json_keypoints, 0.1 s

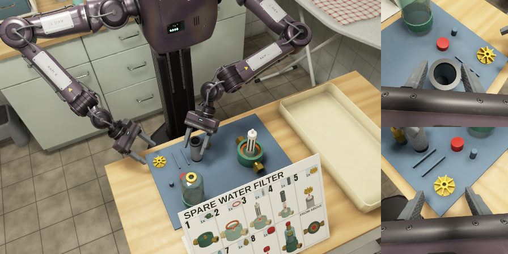R 382 -271 61, 46 54 -71, 76 -65 0, 72. L 452 -116 85, 45 -55 -71, -77 -63 1, 58. Base. Camera 1099 -322 1046, -60 19 -78, 38 92 -7
{"right": {"points": [326.9, -335.6, 145.3, 346.9, -241.2, 60.3, 417.3, -300.8, 60.8]}, "left": {"points": [398.2, -49.7, 169.4, 421.4, -140.5, 85.0, 481.8, -91.3, 84.5]}, "base": [0.0, 0.0, 0.000]}

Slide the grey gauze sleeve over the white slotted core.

{"right": {"points": [326.9, -335.5, 145.3, 346.9, -241.1, 60.3, 417.3, -300.7, 60.8]}, "left": {"points": [398.1, -49.6, 169.4, 429.1, -134.3, 85.1, 474.3, -97.4, 84.8]}, "base": [0.0, -0.1, 0.000]}
